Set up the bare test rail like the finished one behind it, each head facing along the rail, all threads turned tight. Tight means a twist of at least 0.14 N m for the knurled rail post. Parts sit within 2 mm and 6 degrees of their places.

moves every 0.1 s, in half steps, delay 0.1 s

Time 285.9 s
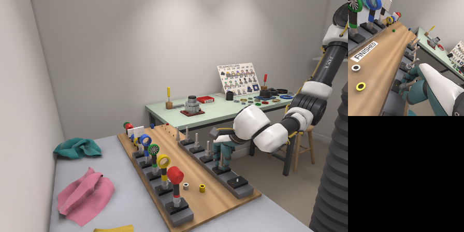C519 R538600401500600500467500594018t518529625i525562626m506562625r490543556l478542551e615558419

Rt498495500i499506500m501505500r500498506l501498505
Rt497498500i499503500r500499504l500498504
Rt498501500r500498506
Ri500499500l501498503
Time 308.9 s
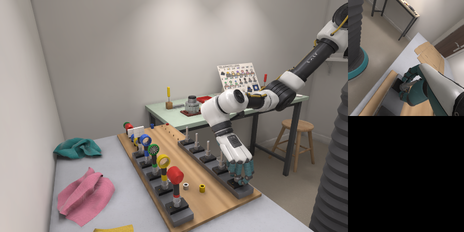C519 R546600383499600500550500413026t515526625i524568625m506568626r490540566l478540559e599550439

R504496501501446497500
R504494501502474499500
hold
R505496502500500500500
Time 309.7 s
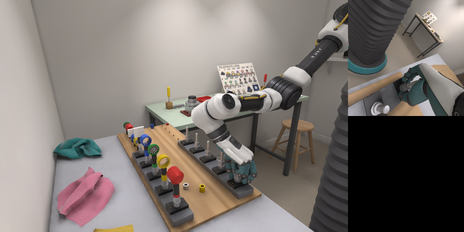C519 R547600383500600500586499449026t515526625i524568625m506568626r490540566l478540559e595544425

R502494499500504500500t500506500i500495500m500494500
R503496501500506500500t500500499i500495500m500494500
R504496501500508500500i500495500m500494499
R504496501501510502500i500494500m500499499
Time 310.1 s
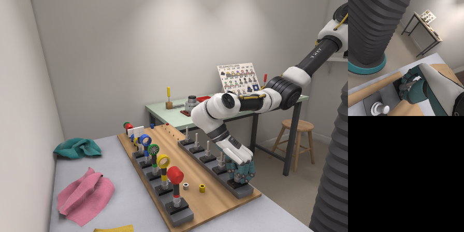C519 R546599383501600500585499447017t515530625i524562626m507561626r490540566l478540559e595544425

R503496501501522502500t500508498i500499499m500497498r500500499
R501498502500538500500t501515497i499498498m499496498r500500497l501500498
R501498502500568500500m499495498
R503496501500594500500t502512498i499496499r500500497l501500497
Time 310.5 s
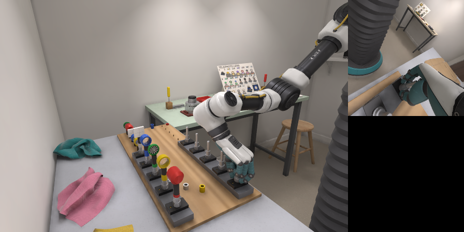C519 R547599383500600500578500438016t514529624i524560626m507560625r490540566l478539559e596547430

R504496501498610501500t502511497i499494498m500493497r500500497
R504498499498612501500t502512497i499492498l500500498
R504498499498610501500t502513496m500492497r500500497l500500498
R503498497500608500500l500500498
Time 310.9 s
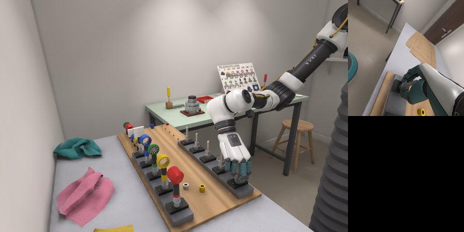C519 R546600383500600500516500401014t514532624i524561625m506561626r491540562l479540556e605554450

R503498497500608500500t503514496r500500497l500501498
R503498497501608502500l500501498
R503498497501610502500
R503498497501610502500r499501498l500501498
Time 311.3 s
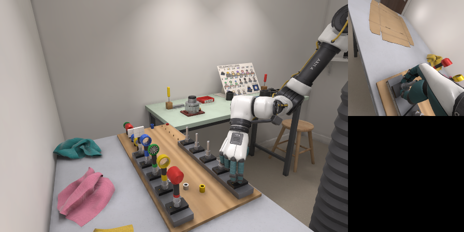C519 R546600383501600500445500416014t514532624i524561625m506560626r491540559l479540553e620561453

R501498497501612502500
R501498497503612501500
R501498497503614501500r500502499
R501498497503614501500
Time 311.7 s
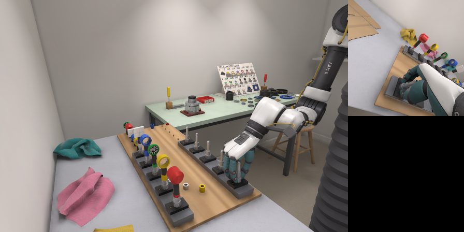C519 R546600383500600499403500477014t514532624i524561625m506560626r490541557l478541551e633567437

R501498497503592501500
R501496497502566499500
R501496497502546499500
R502496499502540499500
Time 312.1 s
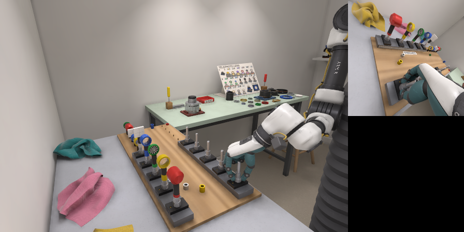C519 R547600383500600499408500539013t514532624i524560625m506560626r490543556l478541551e633565421

R502498499502538499500
R501498497502538499500
R501498497502558499500
R502498499502586499500
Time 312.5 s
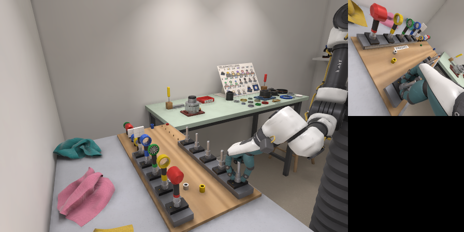C519 R547600383500600500422500563013t514531625i524560625m506560626r490543556l478541551e630563415

R502496499502592499500
R502496499502580499500
R502496499502550499500
R502496499500522500500t504515496
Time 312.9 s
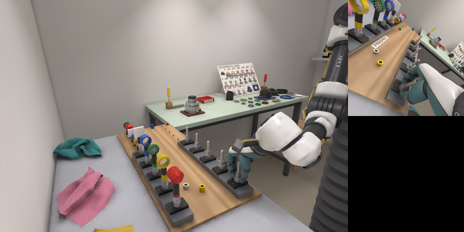C519 R547600383500600500467500594013t514531624i524560625m506560626r490543556l478541551e621555405

hold
hold
R502496499502482499500t503510497i499495498m500495498
R500498500502460499500t500502500i500499500m500499500
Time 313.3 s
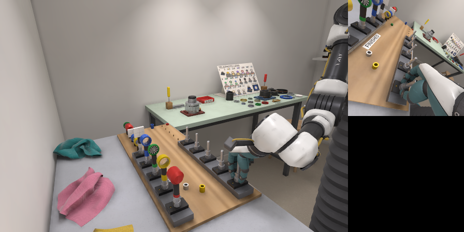C519 R547600383500600500477500597013t515531625i524560625m506560626r490543556l478541551e619554404

R502498499500428500500t499498500i500502500m500502500
R502498499499402498500t499497500i500504500m500504500
R504498499500386500500t500495500i500507500m500508500r500500501l500500501
R502496499501382502500m500507500r500500503l500500503
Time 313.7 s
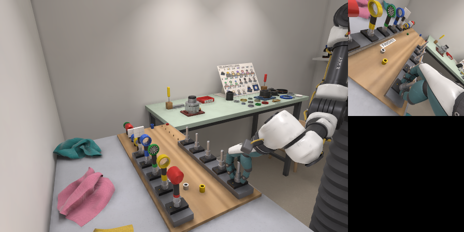C519 R546600383500600500439500579018t514529625i524563625m506562626r490543556l478541551e626560410

R504496501501382502500t501498500i500503500m500504500r500499503l500499503
R504496501500384500500r500498507l501498505
R504496499500384500500l500499503
R502496499500384500500r500500504l500500503
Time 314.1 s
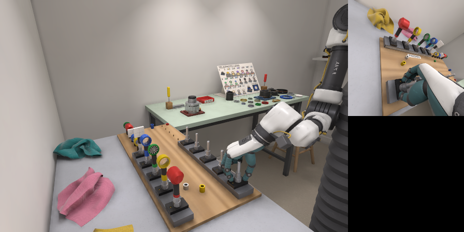C519 R547600383500600500401500511027t515526625i524567625m506568626r490541560l478540555e634567427

R502496499500386500500r500500502l500500502
R502498499498386501500r500500502
R501498497498388501500
R502498499500390500500l500500501
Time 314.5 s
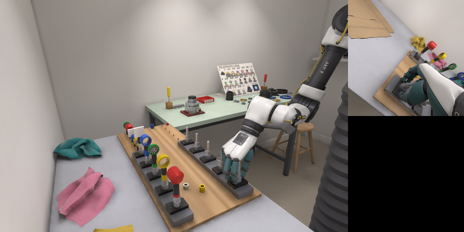C519 R546600383500600501422500437027t515526625i524567625m506568626r490541565l478540558e627565447

R502496499499390498500
R502496499499388498500
R501496497499390498500
R501496497499388498500l501499501
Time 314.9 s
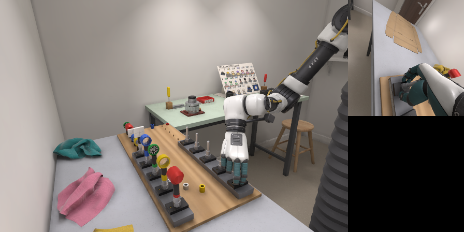C519 R547600383499600501486501401027t515526625i524567625m506568626r490541566l478540559e611557454

R502494499499388498500
R504494499499386498500
R504494499499396498500
R506496498499416498500
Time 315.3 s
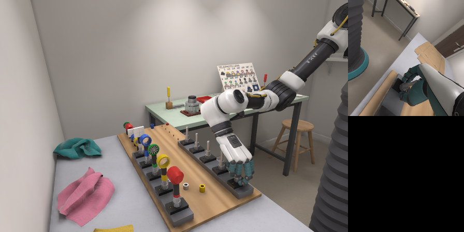C519 R546600383499600500550500413027t515526625i524567625m506568626r490541566l479539560e599550438

R504494501502446499500
R504494501502474499500
hold
hold
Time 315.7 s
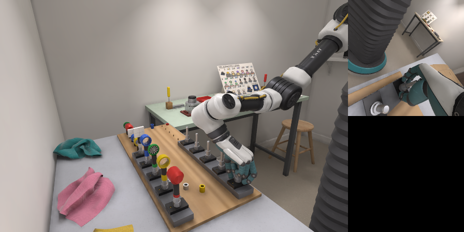C519 R546600383500600499586500449027t515526625i524567625m506568626r490541566l479539560e595544425

hold
R504498501500504500500t500507500i499495500m500494500
hold
R504498501500506500500i500495500m500494500
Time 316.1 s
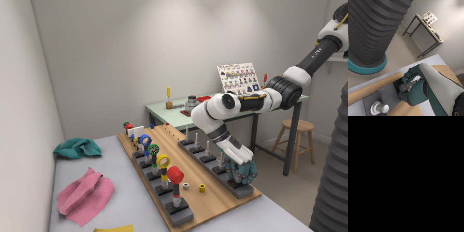C519 R547600383500600499586499449025t515527625i524567625m506567626r490541566l479539560e595544424

R504496501500506500500t501500499i500495500m500494499
R504496501500508500500i500495500m500494499
R504496501501510502500i500495500m500499499
R503496501501522502500t501503499i500499499m500499499
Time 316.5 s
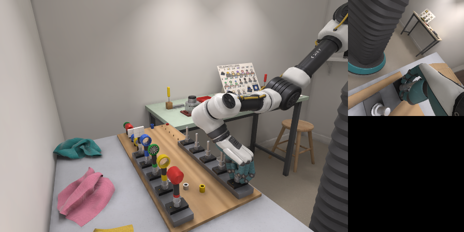C519 R547600383501600499584499446017t514528625i524560626m506560626r490541566l479539560e595545426

R501496502500536500500t501510498i499498499m500497499r500500499l500500499
R501496502500568500500t501515497i499496498m500494498r500500497l500500497
R503498501500594500500t501512498l501500497
R504496501498610501500t501511497i499494498r500500497
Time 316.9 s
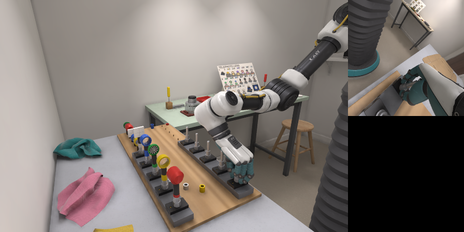C519 R546600383500600500567500426015t514530624i524560625m506560626r490541565l479539559e598548435

R504496501498614501500t502512497i499493498m500493497r500500497l501501497
R504498499500612500500t503514496m499492497
R504498499500610500500m499491496r500500497
R504498499500610500500r500500497l500500498
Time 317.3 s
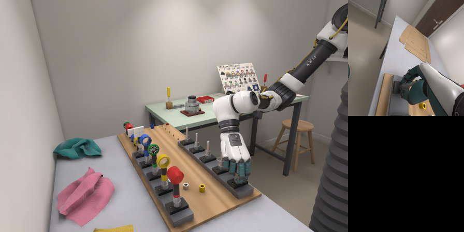C519 R547600383500600500498500400014t513531624i524560625m506561626r490540561l479540555e609555453

R502498499501610502500l500500498
R502498499501608502500t504513496i498493497r500501497l500500498
R504498499501610502500
R502498499503610501500
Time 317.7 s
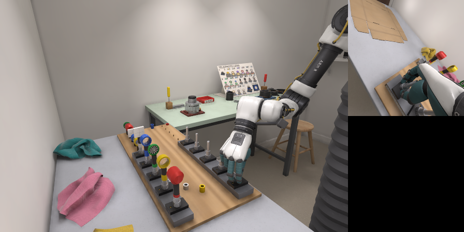C519 R546600383501600500437500422013t514531624i524560625m506560625r491540558l479540553e624564450

R502498499503612501500r499501499l500501499
R504498499503614501500
R504498499503616501500
R504498499502614499500i498492498m500493497r500501499l500501499
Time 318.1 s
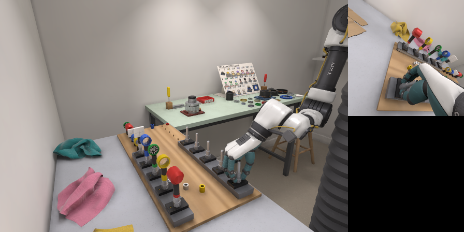C519 R546600383500600499401500486014t515531624i524560625m506560625r490542557l479540552e634567432

R504498499502614499500
R504496499504614499500
R504496499504616499500
R504496499502600499500
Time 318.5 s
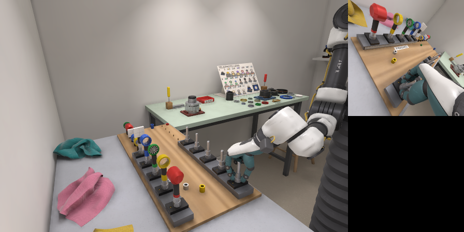C519 R546600383500600499427500568014t515531624i523560626m506559625r490543556l478542551e629562414

R504496501500578500500t500513496
R504496501500550500500
hold
hold
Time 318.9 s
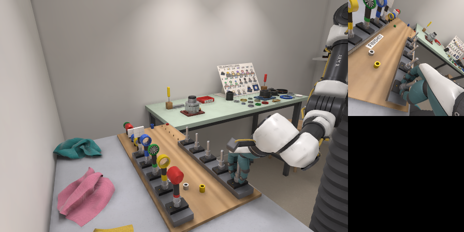C519 R546600383499600500474500597014t515531624i523560626m506559625r490543556l478542551e619554404

hold
R504496501500482500500t501509498i499495498m500495498
R504496501500460500500t500502500i500499500m500499500
R504498499500428500500t500498500i500502500m500502500
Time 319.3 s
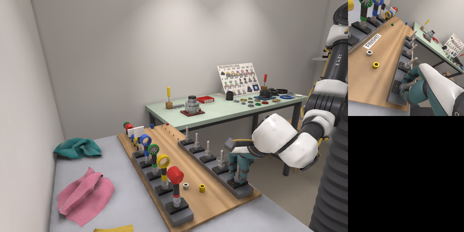C519 R546600383500600500473500596014t515531624i523560626m506559625r490543556l478542551e620554404

R502498499500402500500t499497500i500503500m500504500
R502498499500386500500t499495500i500506500m500507500r500500501l500500501
R500496500500384500500i500506500m500507500r500500503l500499503
R500496500501386502500t500498500i500504500m500504500r500499504l501497504
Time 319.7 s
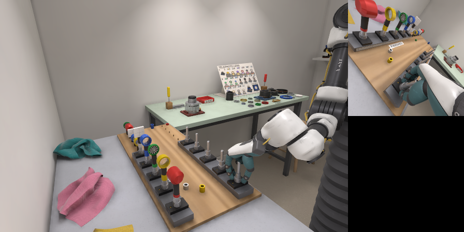C519 R547600383501600500423500564021t515528624i524564626m506563625r490543556l478542551e630562414

R502496499499386503500i500501500m501501500r500498507l500499504
R502496499499384503500t500501500r500499504l500499502
R502494499498384501500r500500504l500500502
R502494499500386500500r500500502
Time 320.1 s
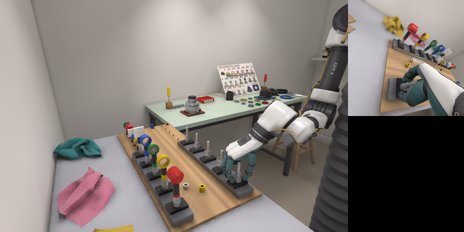C519 R547600383500600501400500491027t515526624i524568626m506567625r490541562l478540555e634567432

R502496499500388500500r500500502l501500502
R501496497498390501500r500500502
R501496497497390499500r500500502l500500502
R500496500499388498500r500499501l500500502
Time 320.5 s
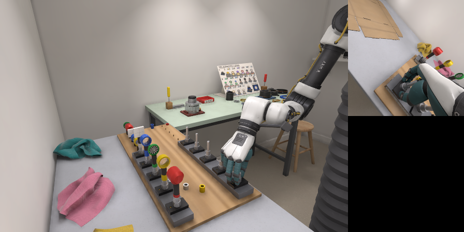C519 R547600383499600501428500431026t515526625i524568626m507567625r490541564l479539557e623563451

R500496500499390498500
R499494498499388498500
R501494497499390498500
R501494497499388498500
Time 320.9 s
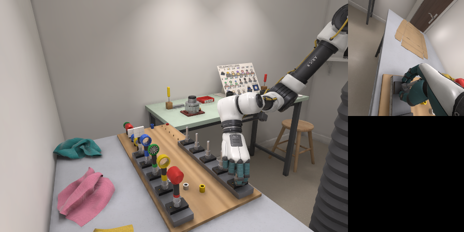C519 R547600383499600501505501400026t515526625i524568626m507567625r490540566l478539559e608555452

R504494499499388498500
R502494499499398498500
R504494499499416498500
R504494501502446499500
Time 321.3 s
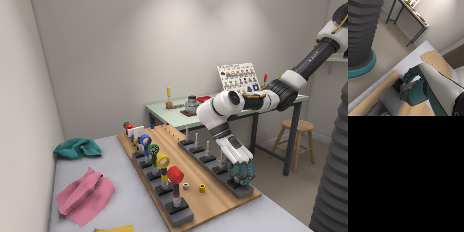C519 R547600383499600499566500425026t515526625i524568626m507567625r490540566l478539559e597548433

hold
hold
R503496501500500500500
hold
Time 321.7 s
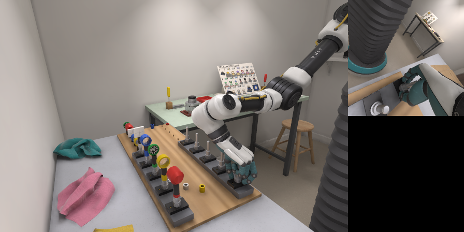C519 R547600383500600500586500450026t515526625i524568626m507567625r490540566l478539559e595544425

hold
R504496499500502500500t500505500i500493500m500495500
R502496499500504500500
R503496501500506500500t500505500i500493500m500494500
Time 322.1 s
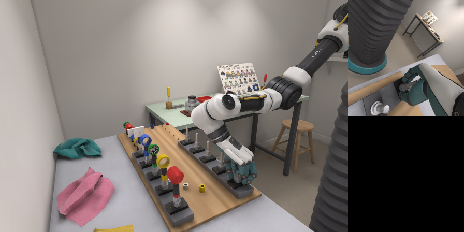C519 R547600383500600499586499449024t515527625i524567626m507566625r490540566l478539559e595544424

R504496501500506500500t500500499i500493500m500494500
R504496501500508500500i500498500m500494500
R504496501500510500500t501503499i500497499m500499499
R503496501501522502500t501510498i499496498m500499498
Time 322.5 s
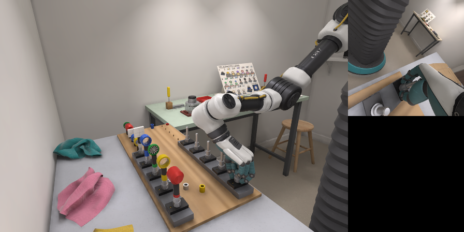C519 R547600383500600499584499446017t514528624i524560627m507560626r490540566l478539559e595545426

R501496502501538502500t502515497i499493498m499496498r500500497l500500497
R501496502500568500500t502513497i499494498m499496498l501500497
R503496501500594500500m499495498r500500497
R504498501500612500500t502511497i498492497m500494497r500500497l501501498
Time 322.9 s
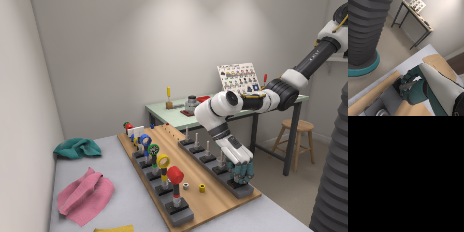C519 R546600383500600500567500426014t514531624i525560626m506560625r490540564l479539557e598548434

R504496499498614501500t503513497i498491497r500500497l501501498
R504496499498614501500t503514496m500493497l500500498
R504496499498612501500t504515496r500500497l500500498
R504498499500610500500l500500498
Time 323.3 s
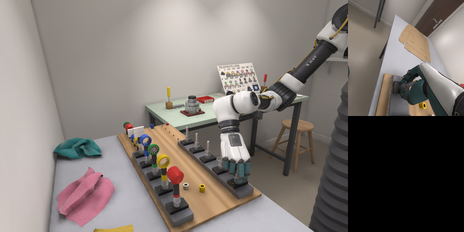C519 R546600383500600500506500400014t513531624i525559626m506560625r490540561l479540555e609555453

R502498499501612502500r500501497l500501498
R502498499501612502500
R504496499501612502500
R502498499503610501500i497491497r499501499l500501499
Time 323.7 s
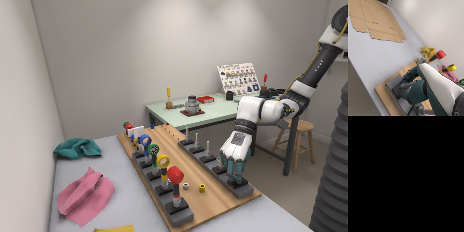C519 R546600383500600500436500423013t514531624i525559626m506560625r490540558l479541552e624564450

R502498499503614501500
R502498499503616501500
R504498499502616499500t504514496i498490496r500502499
R504498499502618499500
